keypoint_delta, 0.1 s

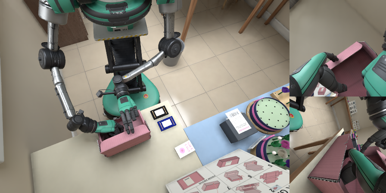R -144 825 173, 32 85 -42, 86 -7 51, 39, tips 15 20 124, 24 74 125, 7 74 126, -10 40 66, -22 39 60. L -63 689 182, 27 55 -79, -19 83 52, 87, tips 15 2 124, 24 -98 125, 6 -103 125, -10 -40 66, -21 -39 60. Base. Camera 1605, 1 90 43, 100 -1 0

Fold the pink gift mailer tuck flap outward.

R500511500493502498501503503t501500500i502502501m500500500r500500500l500500500 L510511473501495500498516507t500500500i499510502m500512501r500500500l500500500 B500500500
